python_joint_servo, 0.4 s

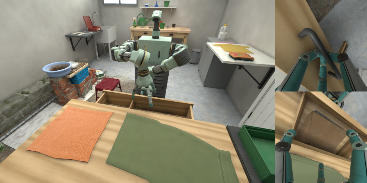R joints 96 2 -82 55 -123 115 106, 595 32 904, 0 14 -99, 1 99 14, 142, tips 0 -82 147, 71 41 147, -71 41 147. L joints 102 2 -128 125 -165 96 -72, 463 8 747, 65 0 -76, -76 0 -65, 2, tips 0 13 147, 5 5 143, -5 5 143. Torso joints 218. Base. Camera 1194 121 1358, -80 -19 -57, -24 97 1
right.servo_j([1.683, 0.038, -1.429, 0.954, -2.150, 2.009, 1.845])
right.gripper.move(0.142)
right.move_thumb(0.000, -0.082, 0.147)
right.move_index(0.071, 0.041, 0.147)
right.move_middle(-0.071, 0.041, 0.147)
left.servo_j([1.776, 0.039, -2.226, 2.181, -2.877, 1.669, -1.256])
left.gripper.move(0.002)
left.move_thumb(0.000, 0.013, 0.147)
left.move_index(0.005, 0.005, 0.143)
left.move_middle(-0.005, 0.005, 0.143)
torso.move(0.218)
base.move(0.000, 0.000, 0.000)

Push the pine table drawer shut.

right.servo_j([1.683, 0.037, -1.430, 0.948, -2.150, 2.009, 1.841])
left.servo_j([1.775, 0.047, -2.221, 2.159, -2.871, 1.652, -1.269])
left.gripper.move(0.042)
left.move_thumb(0.000, -0.020, 0.125)
left.move_index(-0.029, 0.017, 0.112)
left.move_middle(0.028, 0.017, 0.113)
base.move(0.016, 0.000, 0.000)
